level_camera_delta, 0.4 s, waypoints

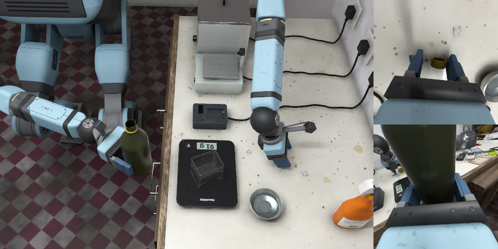R -131 859 511, 82 -6 -56, -56 0 -83, 70. L 290 930 564, 47 88 -9, -20 1 -98, 52. Camera 1670, 0 81 59, 100 0 0

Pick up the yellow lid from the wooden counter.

R500500500500500500494 L496499500488500446500
